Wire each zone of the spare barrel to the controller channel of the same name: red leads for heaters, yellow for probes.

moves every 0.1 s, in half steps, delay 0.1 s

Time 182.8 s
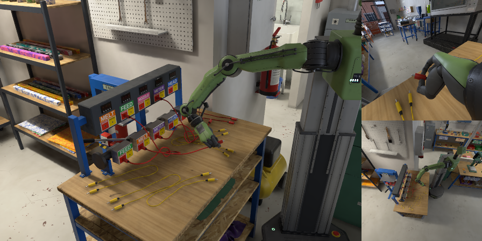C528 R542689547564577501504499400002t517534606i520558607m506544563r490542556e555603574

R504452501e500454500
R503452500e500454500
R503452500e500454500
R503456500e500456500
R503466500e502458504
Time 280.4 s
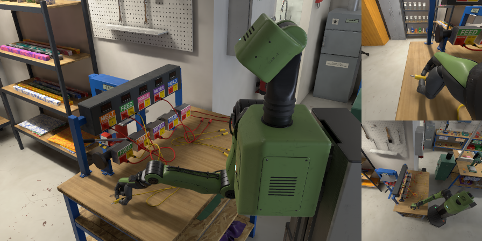C528 R435704471456585469443500582001t517535606i519556608m507544563r490542556e544679465

R487414553498526496500t502513493i503487492
R492410559498530496500t501511494i502489493m500501500
R495404565498532496500t502513493i502488492
R499406570500534497500
R499410576500536500500t503515491i500486491
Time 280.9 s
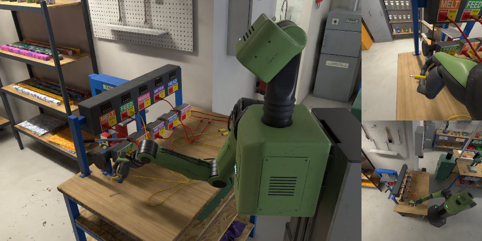C528 R432683485453586478463504593001t516535606i521555607m507545563r490543556e532673476

R500414578500536503500t503518489i502484489
R500420584499538504500t503514492i502487492m500500499r500500499
R501428590498540503500t502511494i501489494
R501438597495544503500
R500448601493546502500
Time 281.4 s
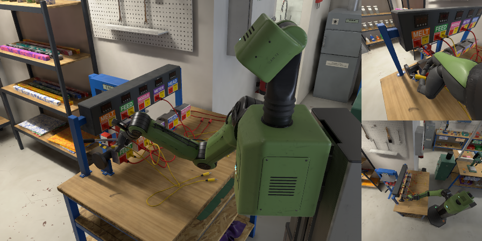C528 R432661506447584494496505600001t516535606i521555607m507545562r490543555e521661488

R502462601487548500500i495492495m500500501
R503478596482550496500t505513493i495491495
R506496583478548493500t505515491i497488492
R510510569475546490500t505518489i503484489
R511522547473542486500t504520487i504482487
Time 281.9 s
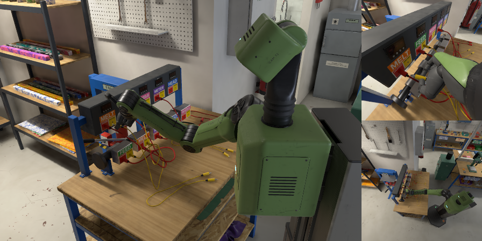C528 R431653530448585505535516592001t516535606i519555608m507545563r490543555e509647496

R505524532471536488500t504522485i504480485
R489518524478522493500t504524483i505478483
R474508523487508500500
R482502514
R493498505499500502500
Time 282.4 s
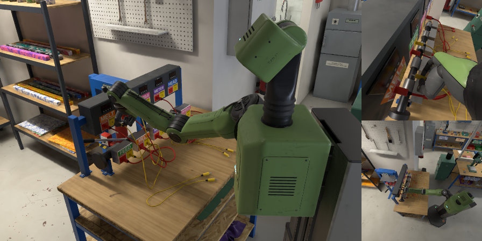C528 R431658540456590499562531572000t517535606i519555608m507545563r490543555e498636495

Rt504522485i504479484
Rt504518489i504483488m500500499
Rt503514492i503486491m500500498r500501499
R498500499t502511494i502489493
R496502502500498500500m499500500
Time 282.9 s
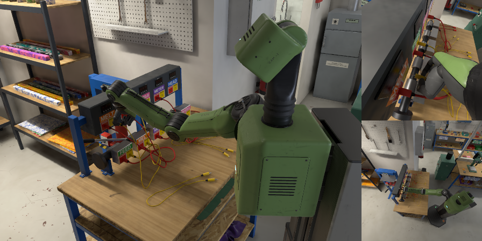C528 R429658542455590498562532572000t517535606i519555608m507545562r490543555e497635495

R491504505497498500500m500500501r500500501
R489504504497498500500
R492504504
R492502504499500502500
R493500505
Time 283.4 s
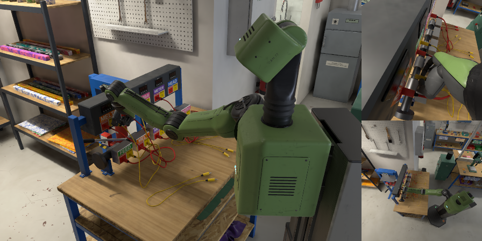C528 R427659543455589496561533572001t517535606i519555608m507545562r490544555e496633495

R491498505499500502500
R487498507498500503500
R487498507496500502500r500499500
R489498507t502514493i502487492m500500501
R491498505499500502500t503516491i503485490
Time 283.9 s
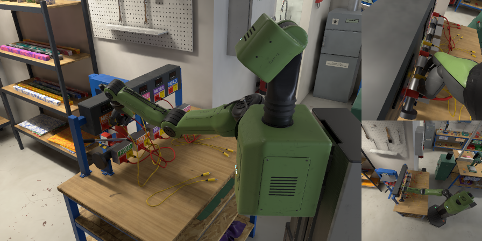C528 R425659544454588494560536571001t517535606i519556608m507545562r490544556e494630494

R492496504t503519489i503483488
Rt504521487i505481486
Rt504523485i505479484
Rt505523484i506478483
hold
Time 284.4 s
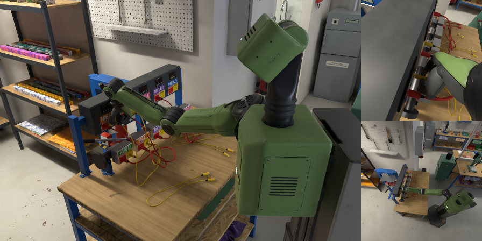C528 R424658545453588493560537571000t516535606i519556608m507545563r490543556e493628494

hold
R493502505
R492502507499498502500
R491502508
R488502509499500502500
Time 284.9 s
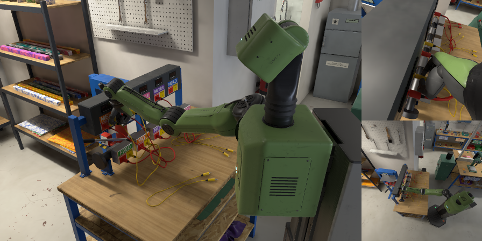C528 R424658545453588493560538571000t516536606i519556608m507545563r490543556e493628494

R488502509499500502500
R488502509499500502500
hold
hold
R495502503t504518489i504482488
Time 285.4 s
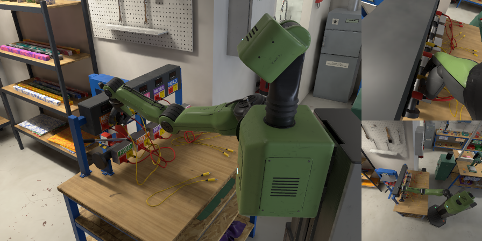C528 R423658546452587492560539570000t515536605i519556608m507545563r490543556e492625494

R498500499503498500500t501506497i501493497
R500500500501498498500t500499500i500501500
R501498498501500498500t500498500i500502500
R512484497502500497500t500496501i500502500
R525468497504500495500t500495500i500503499
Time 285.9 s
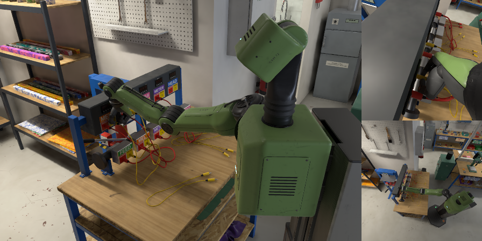C528 R423658546452588493560538571002t515535606i518559609m507545563r490543556e492627494

R540462491508500493500t501496500i499506499m500499505r500498504
R548470481511498493500t502498500m500498507r500499505
R536484480516486495500i500503500m500498507r500499505
R519494482524472498500m500500506r500499506
R507500478527462498500m500500504r500499505
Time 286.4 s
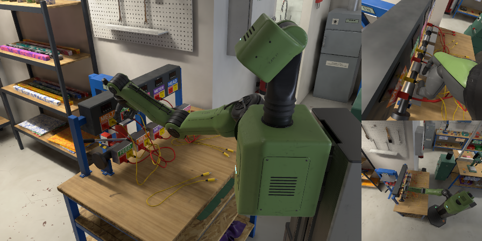C528 R432651543456590499558529576009t517530606i518565608m507543569r490542560e499634497

R502502471527460498500m500500503r500499504
R502502458525458497500
R503504447522456494500
R507508432521456493500
R513510421519456492500
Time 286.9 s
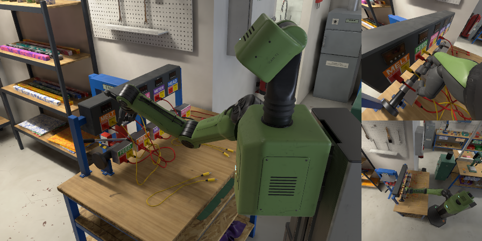C528 R434651534458590505526507596009t517530606i518565608m507543574r490540566e510646498

R522512410517454491500
R530512407514456488500
R531512415511464489500
R526510431506472492500
R515508458504484495500
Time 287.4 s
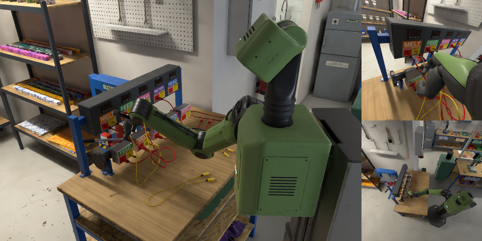C528 R441654512464593504488491599009t517530606i518565608m507543574r490540566e521656495

hold
hold
hold
hold
hold
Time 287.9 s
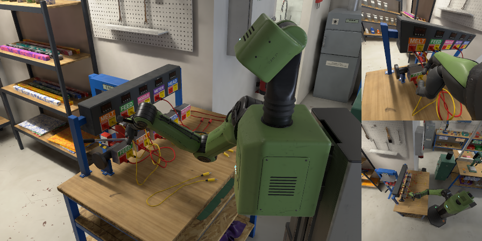C528 R443655507465594503480490598009t517530606i518565608m507543574r490540566e523658493

B500500502
B500500509
B500500519
B500500529
R498500496500500500500 B500500538
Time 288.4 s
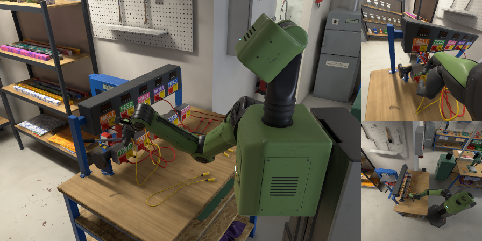C528 R440655503465594501477490597009t517530606i518565608m507543574r490540566e520658492

B500500547
B500500555
R498498499 B500500562
B500500569
B500500574
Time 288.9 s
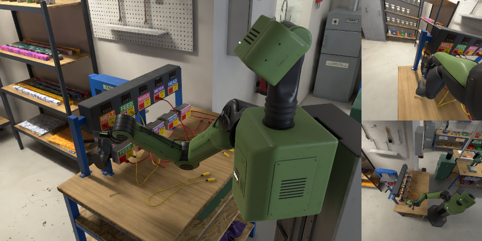C528 R421655476466594494459491591009t517530606i518565608m507543574r490540566e504658482

B500500578
R501500498500500500500 B500500581
R501500498 B500500583
B500500583
B500500582
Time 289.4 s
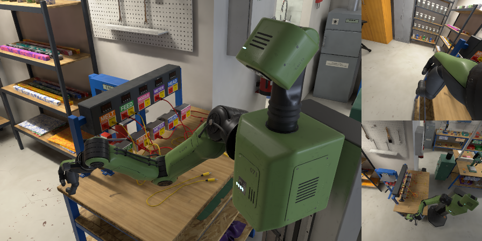C528 R405655430469594484434491575009t517530606i518565608m507543574r490540566e483658460

B500500581
B500500578
B500500575
B500500569
B500500562
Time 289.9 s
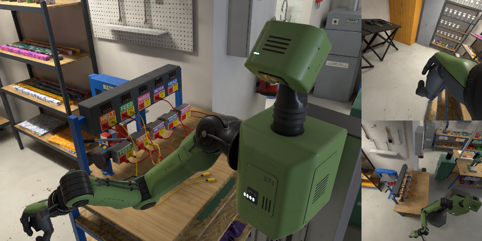C528 R403655383475594476416491553009t517530606i518565608m507543574r490540566e468658433

B500500555
B500500547
B500500538
R499500502 B500500529
B500500520
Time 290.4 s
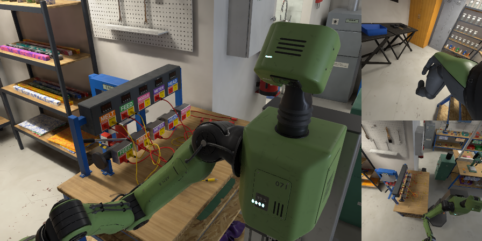C528 R408655354479594472408491537009t517530606i518565608m507543574r490540566e463658414

R500500503 B500500509
R500500503500500500500 B497500502
B490500499
R502498501 B481500499
B471500500
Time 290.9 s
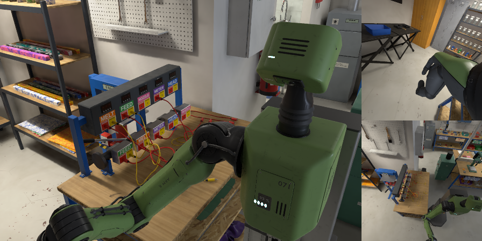C528 R410656352480594472407490535009t517530606i518565608m507543574r490540566e463658412

B462500500
B454500500
B448500500
B441500501
B436500501
